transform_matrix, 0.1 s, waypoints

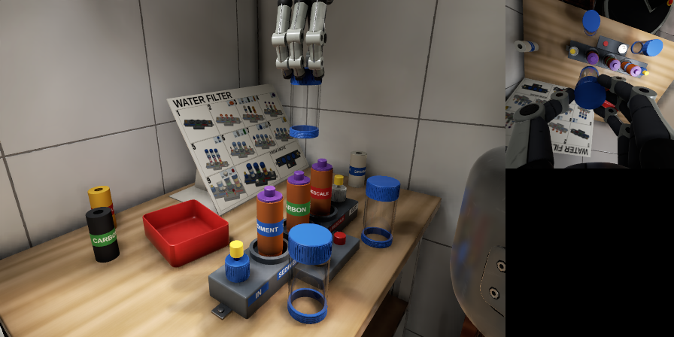R 604 22 1055, -1 1 -100, -71 71 1, 51, tips 0 -38 175, 30 22 178, 0 37 178, -30 18 177. Camera 41 310 1081, 90 -28 -34, -31 -95 -3
matrix: -0.709 -0.705 -0.006 0.604 -0.705 0.709 0.012 0.022 -0.004 0.013 -1.000 1.055; gripper: 0.051; thumb: 0.000 -0.038 0.175; index: 0.030 0.022 0.178; middle: 0.000 0.037 0.178; ring: -0.030 0.018 0.177

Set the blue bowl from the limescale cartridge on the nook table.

matrix: -0.978 -0.208 0.004 0.647 -0.208 0.978 0.019 0.046 -0.008 0.018 -1.000 1.021; gripper: 0.037; thumb: 0.000 -0.007 0.165; index: 0.030 0.003 0.171; middle: 0.000 0.017 0.173; ring: -0.030 0.004 0.172
